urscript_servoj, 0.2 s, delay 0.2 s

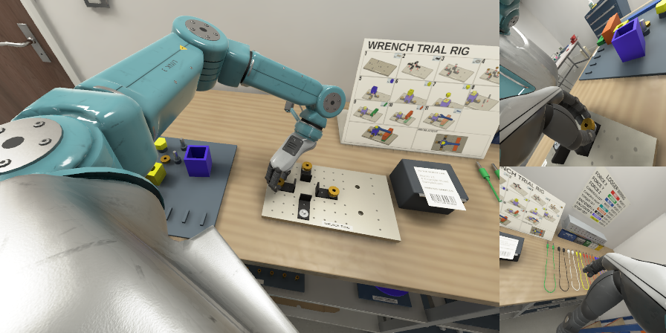R joints 145 50 -124 100 94 -65 46, 538 -279 344, 0 1 -100, 100 0 0, 96, tips 15 -12 123, 21 106 124, 4 106 125. L joints 93 42 -112 82 120 -95 -137, 395 280 40, -5 -2 -100, 99 15 -5, 19, tips 15 -29 124, 24 -63 125, 6 -63 125. Torso joints 344. Base. Head 50 50. Camera 106 59 516, 42 49 -76, 76 -65 0
servoj([2.5261, 0.8781, -2.1563, 1.7367, 1.6412, -1.1300, 0.8092]) # right
rq_move(0) # right
set_thumb([0.015, -0.012, 0.123]) # right
set_index([0.021, 0.106, 0.124]) # right
set_middle([0.004, 0.106, 0.125]) # right
servoj([1.6212, 0.7416, -1.9513, 1.4341, 2.0992, -1.6498, -2.3912]) # left
rq_move(204) # left
set_thumb([0.015, -0.029, 0.124]) # left
set_index([0.024, -0.063, 0.125]) # left
set_middle([0.006, -0.063, 0.125]) # left
set_torso([0.344])
set_base([0.000, 0.000, 0.0000])
set_head([0.8682, 0.8668])

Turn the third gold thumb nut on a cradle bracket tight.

servoj([2.5259, 0.8795, -2.1568, 1.7388, 1.6400, -1.1284, 0.8104]) # right
servoj([1.6901, 0.6093, -2.0556, 1.6010, 1.8115, -1.7549, -2.8097]) # left
rq_move(243) # left
set_thumb([0.015, -0.051, 0.116]) # left
set_index([0.022, -0.054, 0.122]) # left
set_middle([0.006, -0.053, 0.120]) # left
set_base([0.000, 0.000, -0.0001])
set_head([0.8661, 0.8662])
